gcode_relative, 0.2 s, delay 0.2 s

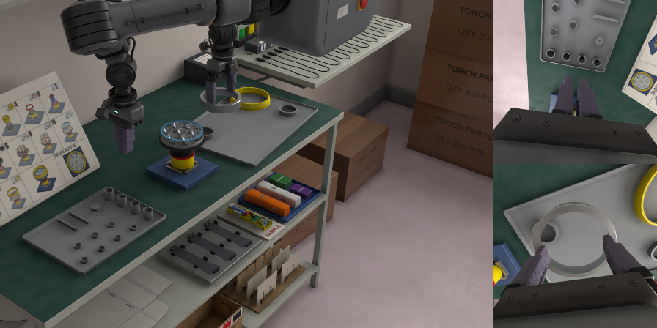R 408 -182 125, 0 0 -100, -4 -100 0, 89. L 328 335 199, 1 0 -100, 100 -1 1, 12. Base. Camera -791 1467 1125, 47 -71 -53, -82 -57 4

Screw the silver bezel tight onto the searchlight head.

T1 G91 G1 X-10.7 Y38.2 Z16.7 A0.0 B-0.2 C8.4 S91.3
